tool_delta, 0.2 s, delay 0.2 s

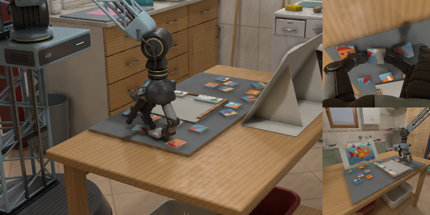R -26 633 1500, -1 100 2, -62 -2 79, 39, tips 0 -33 158, 30 117 164, 0 30 160, -30 116 164. Camera 667, -1 35 94, 100 3 0

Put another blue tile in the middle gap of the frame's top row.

R466522478499500516486t500502499i500498501m500497499r500498501
